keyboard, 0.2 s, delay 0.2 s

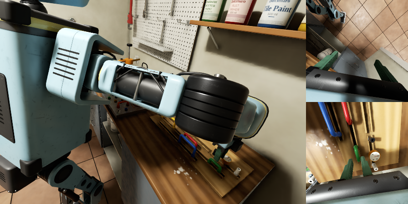R 325 446 387, 0 100 0, 85 0 53, 24. L -689 340 914, 1 100 0, -91 1 42, 110. Base. Camera 538, 6 50 86, 99 -12 0

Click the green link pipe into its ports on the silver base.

R> f16
